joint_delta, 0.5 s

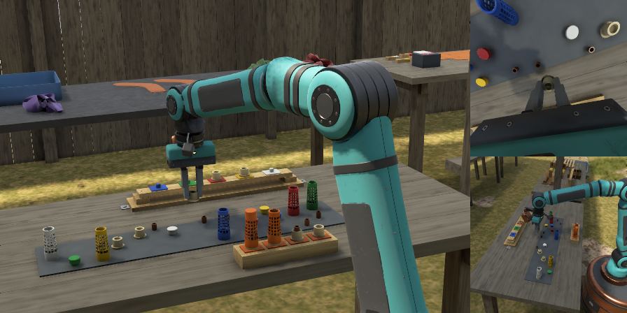R joints -20 11 93 0 76 20, 722 243 75, 0 0 -100, 0 100 0, 21. Camera -786 497 634, 93 -22 -30, -24 -97 -3

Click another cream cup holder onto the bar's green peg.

R542629303498566459479
